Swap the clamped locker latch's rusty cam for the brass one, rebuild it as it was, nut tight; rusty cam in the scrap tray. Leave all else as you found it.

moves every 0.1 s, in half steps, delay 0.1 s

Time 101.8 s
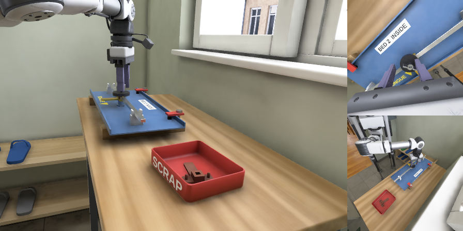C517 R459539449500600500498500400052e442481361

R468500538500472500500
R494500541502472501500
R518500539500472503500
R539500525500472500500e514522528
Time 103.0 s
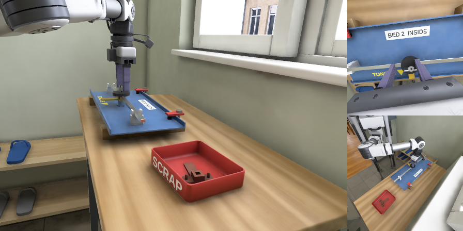C517 R460539449500600501552500415052e443486361

R448500505500472500500
R465500526500472500500
R482500539499472502500
R506500545499472502500
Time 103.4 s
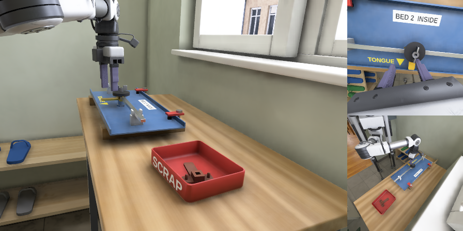C517 R451539448501600500568500427053e443486359

R524500541500472500500
R539500525502472501500
R544500506500472500500
R537500478500472500500
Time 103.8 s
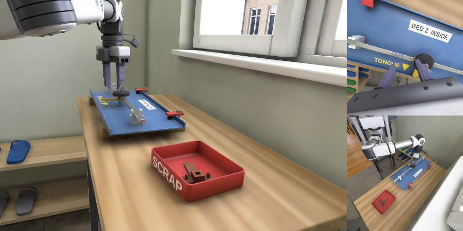C517 R454539456500600500581500441052e445488367

R525500458501472498500
R506500444500472500500
R486502439500472500500
R469502446498472499500
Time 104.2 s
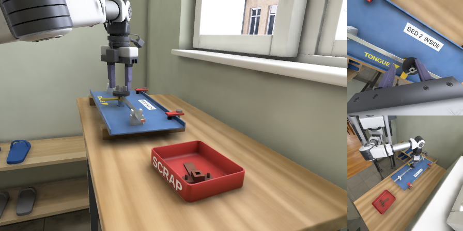C517 R458539448500600500592500461052e443490358

R458502460498472499500
R454500487500472500500
R459500511499472502500
R472500534499472502500
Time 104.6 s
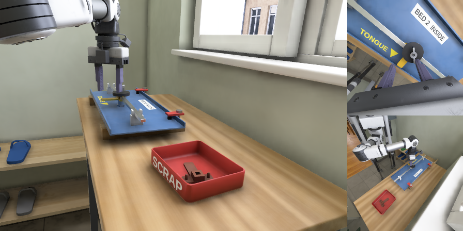C517 R452540442501600500597499477053e441491353

R489500547499472502500
R509500547500472500500
R525500540502470501500
R537500514500472500500
